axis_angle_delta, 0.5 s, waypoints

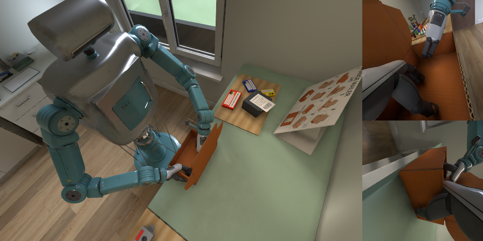R 447 -160 783, 64 -10 -76, 16 99 0, 5, tips 17 44 124, 21 62 124, 5 64 123. L 442 -6 778, -17 -15 -97, -52 86 -4, 67, tips 17 -4 124, 21 -87 126, 5 -85 125. Base. Camera 624 -280 1638, -36 42 -84, 88 46 -15

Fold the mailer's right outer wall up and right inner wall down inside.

right position: 0.4 -0.1 -0.3; rotation: -0.18 -0.97 0.16 1.5; gripper: 0.0; thumb: 0.1 2.1 -1.0; index: -0.1 -1.2 -0.4; middle: 0.0 -0.3 -0.1
left position: 0.3 0.0 -0.4; rotation: 0.56 0.52 -0.65 0.3; gripper: 6.6; thumb: -0.2 -0.2 0.0; middle: 0.0 -0.2 0.0
base: 7.1 -2.5 2.2
